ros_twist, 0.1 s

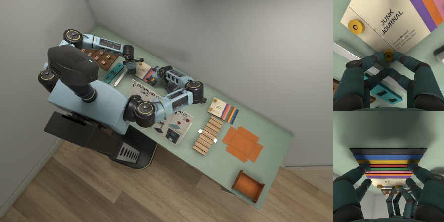R 454 -74 790, 13 56 -82, -98 21 0, 69, tips 18 -42 131, 19 43 131, -19 44 131, -19 -44 131. L 440 78 797, -4 7 -100, -86 -52 0, 15, tips 19 16 130, 19 -15 131, -19 -5 127, -19 6 127. Base. Camera -109 -419 2009, 27 12 -95, 35 -94 -2

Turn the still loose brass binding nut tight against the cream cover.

right_twist: {linear: {x: 0.000, y: 0.000, z: 0.000}, angular: {x: 0.00, y: 0.00, z: 0.00}}
right_gripper: {position: 0.073}
right_thumb: {thumb_x: 0.000, thumb_y: 0.000, thumb_z: 0.000}
right_index: {index_x: 0.000, index_y: 0.000, index_z: 0.000}
right_middle: {middle_x: 0.000, middle_y: 0.000, middle_z: 0.000}
right_ring: {ring_x: 0.000, ring_y: 0.000, ring_z: 0.000}
left_twist: {linear: {x: 0.037, y: 0.001, z: 0.000}, angular: {x: -0.01, y: 0.00, z: -2.14}}
left_gripper: {position: 0.000}
left_thumb: {thumb_x: 0.000, thumb_y: 0.000, thumb_z: 0.000}
left_index: {index_x: 0.000, index_y: 0.000, index_z: 0.000}
left_middle: {middle_x: 0.000, middle_y: 0.000, middle_z: 0.000}
left_ring: {ring_x: 0.000, ring_y: 0.000, ring_z: 0.000}
cmd_vel: {linear: {x: 0.000, y: 0.000}, angular: {z: 0.00}}
